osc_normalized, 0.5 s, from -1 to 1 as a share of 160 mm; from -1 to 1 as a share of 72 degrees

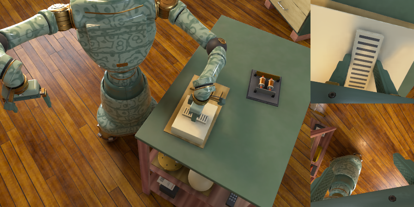R 522 -355 1150, 0 0 -100, 0 -100 0, 110. L 564 279 959, 1 -2 -100, 80 -60 2, 42. Base. Camera 1148 -26 2014, -54 11 -84, 19 98 1

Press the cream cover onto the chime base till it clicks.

[0.000, 0.000, 0.000, 0.000, 0.000, 0.000, -1.00, -0.032, 0.092, 0.336, 0.000, 0.002, 0.002, 0.35, 0.000, 0.000, 0.000]
